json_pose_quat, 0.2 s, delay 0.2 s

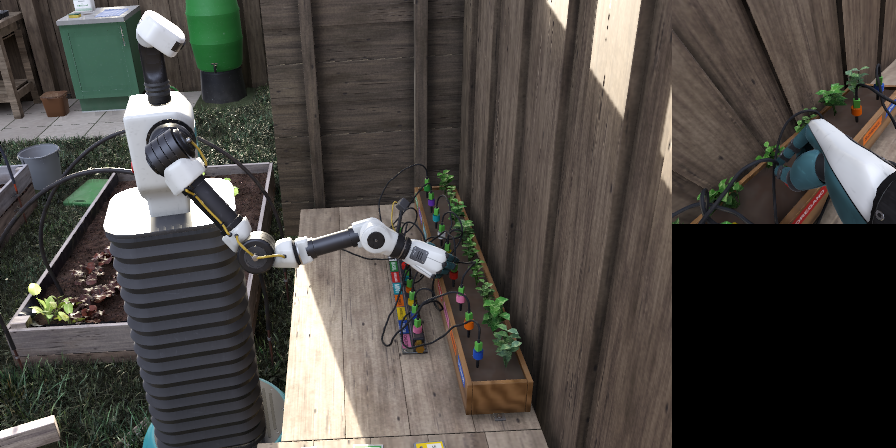R 687 -394 159, 76 37 -53, 44 -90 0, 0, tips 12 37 125, 17 50 125, 6 44 65, -10 42 57, -22 41 52. Base. Camera 169 -1809 1066, 13 87 -47, 98 -18 -6
{"arm": {"position": [0.687, -0.394, 0.159], "rotation": [0.111, -0.852, -0.197, -0.472], "gripper": 0.000, "thumb": [0.012, 0.037, 0.125], "index": [0.017, 0.050, 0.125], "middle": [0.006, 0.044, 0.065], "ring": [-0.010, 0.042, 0.057], "little": [-0.022, 0.041, 0.052]}, "base": [0.000, 0.000, 0.000]}

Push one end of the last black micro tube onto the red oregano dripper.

{"arm": {"position": [0.675, -0.402, 0.163], "gripper": 0.012, "thumb": [0.015, 0.027, 0.124], "index": [0.015, 0.067, 0.125], "middle": [0.006, 0.043, 0.074], "ring": [-0.010, 0.041, 0.064], "little": [-0.022, 0.039, 0.058]}}
